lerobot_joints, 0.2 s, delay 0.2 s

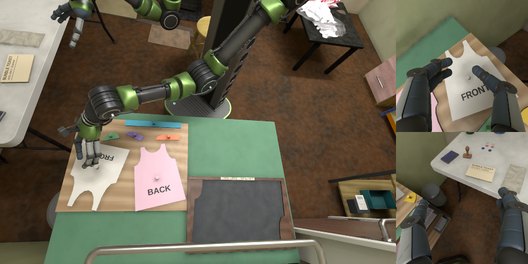R joints 23 2 131 50 -90 77, 569 -310 212, 77 -14 -62, -17 -98 0, 126, tips 0 -75 146, 12 74 147, -12 74 147. L joints -13 33 75 9 -66 88, 797 114 116, 65 39 -65, 17 -91 -38, 36, tips 0 28 145, 12 -26 146, -12 -26 146. Torso joints 558. Base. Camera 695 418 766, -37 -17 -91, -71 69 15
{"right_j1.pos": 23.0, "right_j2.pos": 1.7, "right_j3.pos": 130.9, "right_j4.pos": 49.6, "right_j5.pos": -89.5, "right_j6.pos": 77.2, "right_grip.pos": 100, "right_thumb_x.pos": 0.0, "right_thumb_y.pos": -74.9, "right_thumb_z.pos": 145.6, "right_index_x.pos": 11.5, "right_index_y.pos": 73.6, "right_index_z.pos": 146.7, "right_middle_x.pos": -11.5, "right_middle_y.pos": 73.6, "right_middle_z.pos": 146.7, "left_j1.pos": -13.0, "left_j2.pos": 32.5, "left_j3.pos": 74.7, "left_j4.pos": 9.2, "left_j5.pos": -65.8, "left_j6.pos": 88.1, "left_grip.pos": 29, "left_thumb_x.pos": 0.0, "left_thumb_y.pos": 27.7, "left_thumb_z.pos": 145.0, "left_index_x.pos": 11.5, "left_index_y.pos": -25.8, "left_index_z.pos": 146.5, "left_middle_x.pos": -11.5, "left_middle_y.pos": -25.8, "left_middle_z.pos": 146.5, "t1.pos": 558.0, "forward.pos": 0.0, "left.pos": 0.0, "turn_left.pos": 0.0}

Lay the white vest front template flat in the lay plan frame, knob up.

{"right_j1.pos": 23.0, "right_j2.pos": 1.7, "right_j3.pos": 130.9, "right_j4.pos": 49.6, "right_j5.pos": -89.5, "right_j6.pos": 77.2, "right_grip.pos": 100, "right_thumb_x.pos": 0.0, "right_thumb_y.pos": -74.8, "right_thumb_z.pos": 145.6, "right_index_x.pos": 11.5, "right_index_y.pos": 73.6, "right_index_z.pos": 146.8, "right_middle_x.pos": -11.5, "right_middle_y.pos": 73.6, "right_middle_z.pos": 146.8, "left_j1.pos": -12.2, "left_j2.pos": 30.6, "left_j3.pos": 68.3, "left_j4.pos": 10.6, "left_j5.pos": -57.7, "left_j6.pos": 85.6, "left_grip.pos": 29, "left_thumb_x.pos": 0.0, "left_thumb_y.pos": 28.1, "left_thumb_z.pos": 145.1, "left_index_x.pos": 11.5, "left_index_y.pos": -26.3, "left_index_z.pos": 146.6, "left_middle_x.pos": -11.5, "left_middle_y.pos": -26.3, "left_middle_z.pos": 146.6, "t1.pos": 558.0, "forward.pos": 0.1, "left.pos": -0.1, "turn_left.pos": 0.0}
